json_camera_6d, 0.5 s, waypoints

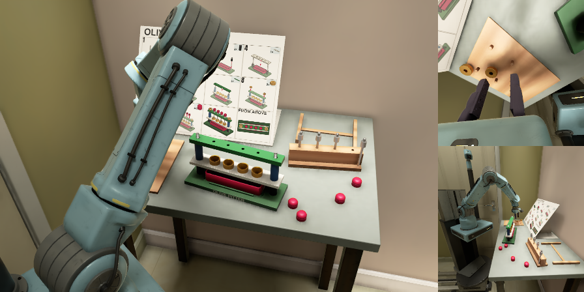R -161 -29 1103, 6 74 67, 60 51 -62, 39. Base. Camera 736, -3 -79 -62
{"arm": {"position": [-0.161, -0.029, 1.103], "rotation": [0.801, -0.433, 0.413, 0.596, 0.513, -0.618], "gripper": 0.039}, "base": [0.000, 0.000, 0.000]}

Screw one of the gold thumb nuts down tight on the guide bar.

{"arm": {"position": [-0.192, -0.012, 1.149], "rotation": [0.644, -0.489, 0.588, 0.764, 0.378, -0.523], "gripper": 0.039}, "base": [0.000, 0.000, 0.000]}
